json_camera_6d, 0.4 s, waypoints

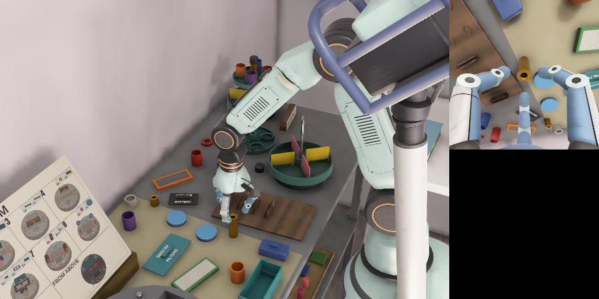R 21 162 1379, 3 81 58, -99 12 -12, 49, tips 0 -33 147, 28 17 146, -28 17 146. Base. Camera 1025, -3 -81 -58
{"arm": {"position": [0.021, 0.162, 1.379], "rotation": [0.166, 0.570, -0.805, -0.985, 0.124, -0.116], "gripper": 0.049, "thumb": [0.000, -0.033, 0.147], "index": [0.028, 0.017, 0.146], "middle": [-0.028, 0.017, 0.146]}, "base": [0.000, 0.000, 0.000]}

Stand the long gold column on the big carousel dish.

{"arm": {"position": [0.022, 0.178, 1.391], "rotation": [0.167, 0.570, -0.805, -0.985, 0.125, -0.116], "gripper": 0.035, "thumb": [0.000, -0.024, 0.147], "index": [0.021, 0.012, 0.146], "middle": [-0.023, 0.013, 0.146]}, "base": [0.000, 0.000, 0.000]}
